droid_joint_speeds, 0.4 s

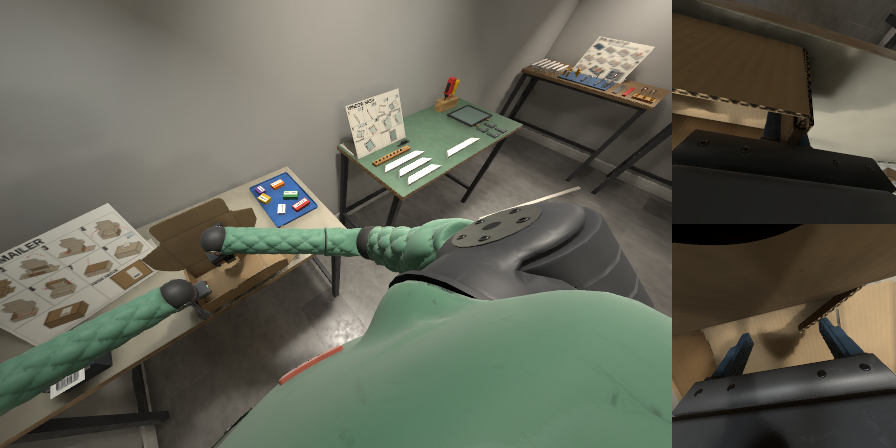R joints 33 20 -58 98 22 -89 58, 724 15 62, 32 -1 -95, -2 -100 0, 92. L joints 60 45 -102 110 31 -63 -96, 662 173 24, 39 -1 -92, 1 100 0, 9. Torso joints 932. Base. Camera 123 -43 845, 49 -38 -79, -60 -80 1

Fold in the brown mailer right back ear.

[-0.17, 0.29, 0.14, 0.60, 0.13, -0.33, 0.24, 0.16, 0.00, 0.00, 0.00, 0.00, 0.00, 0.01, 0.00, 1.00, 0.001, 0.000, 0.000, 0.000]
